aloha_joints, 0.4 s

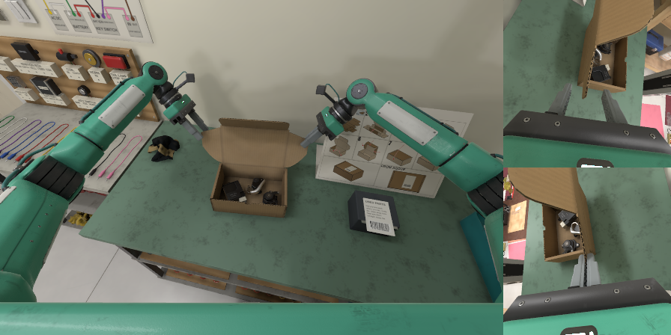R joints 63 42 -62 84 105 -79 -44, 640 -172 185, -11 63 -77, 97 -11 -23, 2. L joints 64 30 -52 66 100 -97 -59, 679 167 197, -27 -60 -75, -96 11 25, 52. Torso joints 644. Base. Head 0 50. Camera 133 0 670, 64 0 -77, 0 -100 0
[1.110, 0.516, -0.903, 1.154, 1.747, -1.700, -1.032, 0.48, 1.105, 0.736, -1.087, 1.471, 1.837, -1.376, -0.774, 0.02, 0.644, 0.000, 0.000, 0.000, 0.001, 0.873]

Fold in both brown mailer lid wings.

[1.089, 0.509, -0.909, 1.175, 1.727, -1.673, -1.022, 0.32, 1.104, 0.736, -1.088, 1.469, 1.838, -1.377, -0.774, 0.00, 0.644, 0.000, 0.000, 0.000, 0.001, 0.873]
